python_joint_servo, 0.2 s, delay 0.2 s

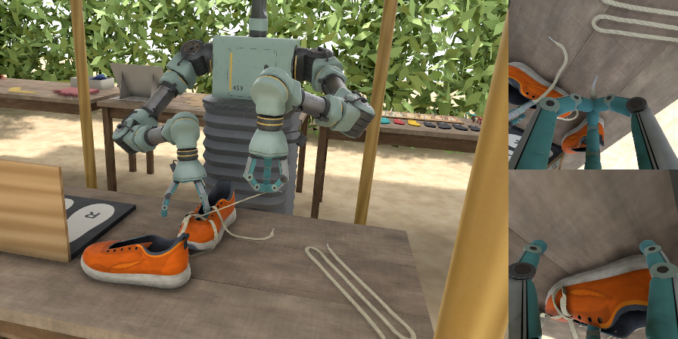R joints 42 26 -58 113 93 -125 -2, 431 -83 32, 10 13 -99, -39 92 8, 142, tips 0 -82 146, 71 41 147, -71 41 147. L joints 71 23 -59 81 121 -140 -8, 573 155 177, 0 0 -100, 36 93 0, 0, tips 0 6 134, 6 -4 134, -6 -4 134. Torso joints 398. Base. Camera 1478 313 535, -93 -19 -32, -22 97 5
right.servo_j([0.726, 0.449, -1.004, 1.968, 1.616, -2.183, -0.036])
right.gripper.move(0.142)
right.move_thumb(0.000, -0.082, 0.146)
right.move_index(0.071, 0.041, 0.147)
right.move_middle(-0.071, 0.041, 0.147)
left.servo_j([1.240, 0.408, -1.029, 1.411, 2.120, -2.440, -0.148])
left.gripper.move(0.000)
left.move_thumb(0.000, 0.006, 0.134)
left.move_index(0.006, -0.004, 0.134)
left.move_middle(-0.006, -0.004, 0.134)
torso.move(0.398)
base.move(0.000, 0.000, 0.000)

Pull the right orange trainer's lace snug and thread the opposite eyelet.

right.servo_j([0.729, 0.447, -1.008, 1.962, 1.619, -2.186, -0.032])
right.gripper.move(0.136)
right.move_middle(-0.069, 0.038, 0.148)
left.servo_j([1.401, 0.510, -1.098, 1.318, 2.267, -2.453, -0.033])
left.move_thumb(0.000, 0.000, 0.129)
left.move_index(-0.001, 0.001, 0.128)
left.move_middle(0.001, 0.001, 0.128)
